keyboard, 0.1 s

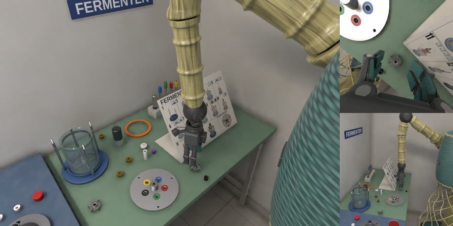R 80 705 655, 0 100 -1, 35 1 94, 70. Base. Camera 784, -1 59 80, 100 2 0

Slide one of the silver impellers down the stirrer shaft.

> d3 f7 s1
